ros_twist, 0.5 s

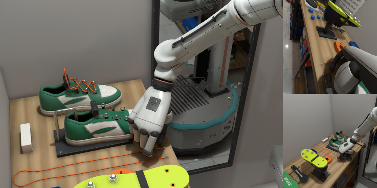R 527 -151 1, 0 0 -100, 52 85 0, 8, tips 24 45 154, 25 88 156, 9 62 106, -14 57 94, -30 56 84. Base. Camera 624 727 918, -5 -78 -62, -100 6 0

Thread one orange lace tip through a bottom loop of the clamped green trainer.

twist: {linear: {x: -0.001, y: 0.000, z: -0.010}, angular: {x: 0.00, y: 0.00, z: 0.00}}
gripper: {position: 0.001}
thumb: {thumb_x: 0.000, thumb_y: 0.010, thumb_z: 0.002}
index: {index_x: 0.000, index_y: -0.008, index_z: 0.001}
middle: {middle_x: 0.000, middle_y: 0.000, middle_z: 0.000}
ring: {ring_x: 0.000, ring_y: 0.000, ring_z: 0.000}
little: {little_x: 0.000, little_y: 0.000, little_z: 0.000}
cmd_vel: {linear: {x: 0.000, y: 0.000}, angular: {z: 0.000}}
